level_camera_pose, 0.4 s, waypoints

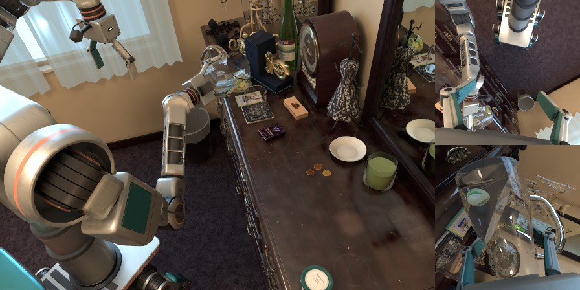R -72 702 1076, 62 10 78, -39 -82 42, 106. L -386 537 899, 0 100 0, -82 0 57, 144. Camera 1705, -10 70 71, 99 15 0
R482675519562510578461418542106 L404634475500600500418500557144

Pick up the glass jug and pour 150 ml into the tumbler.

R482675519562510578463416540098 L403634475
